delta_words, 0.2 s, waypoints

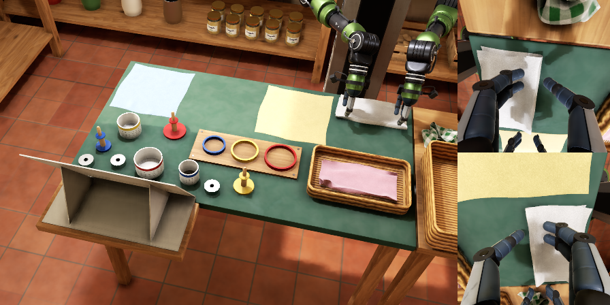R 436 1136 1172, 0 100 0, 22 0 97, 30, tips 0 -24 146, 12 23 146, -12 23 146. L 612 1136 1131, 0 100 0, -22 -1 -97, 30, tips 0 24 146, 12 -23 147, -12 -23 147. Base. Camera 1187, 1 76 65, 100 -1 0

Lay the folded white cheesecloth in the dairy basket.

R down 9 open 1t500500500i500500500m500501501 L down 8 close 1t500500500i500500500m500500500 B500500500
